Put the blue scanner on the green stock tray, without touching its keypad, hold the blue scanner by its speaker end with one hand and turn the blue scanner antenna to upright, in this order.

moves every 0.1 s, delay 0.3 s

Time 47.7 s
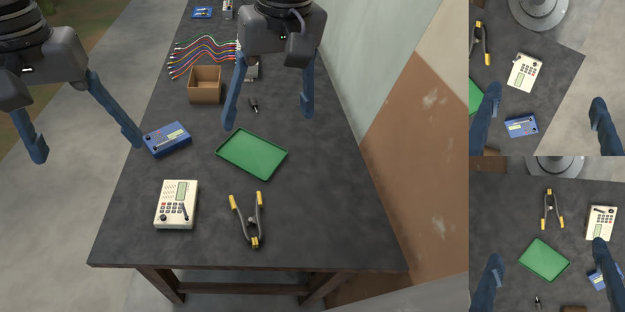C551 R518570324500600500403500477124e601520322 L449571308500600500403500477124e376522270

hold
L500504506500496500500
L499509514500490500500
L499518528501480501500
L499526541501472501500
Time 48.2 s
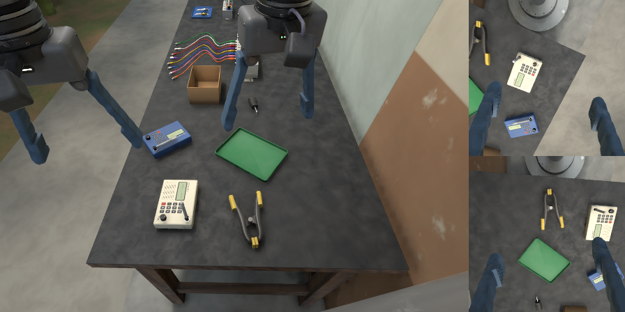C551 R518570324500600500403500477124e601520322 L449571308500600500403500477124e376522270

L499532552502464501500
L498537558502460500500
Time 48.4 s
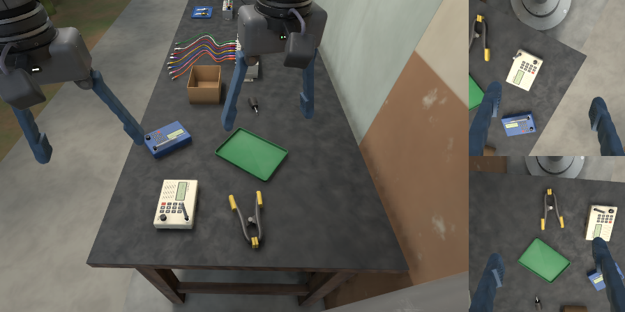C551 R518570324500600500403500477124e601520322 L449573310500600500405500470124e377523271

L497538561503458500500
L497539563503457500500
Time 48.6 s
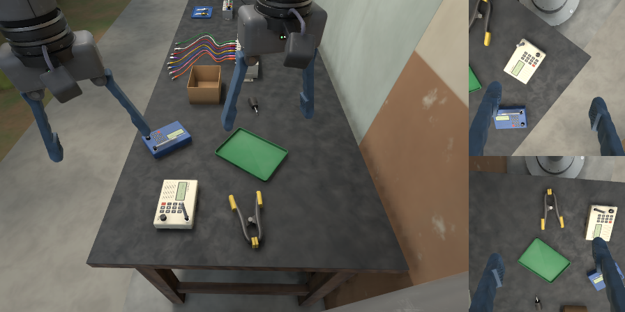C551 R518570324500600500403500477124e601520322 L449578318499600500412500453124e378525274

L498539563504456501500
L498540563504456500500e526532527
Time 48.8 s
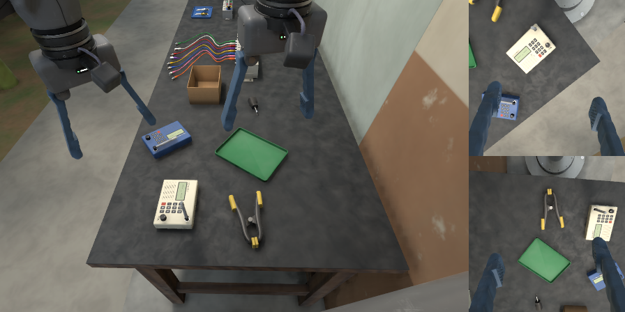C551 R518570324500600500403500477124e601520322 L448584328499600501426500433124e381529278

L498540563504457500500e528533527
L498539563504457500500e532533526
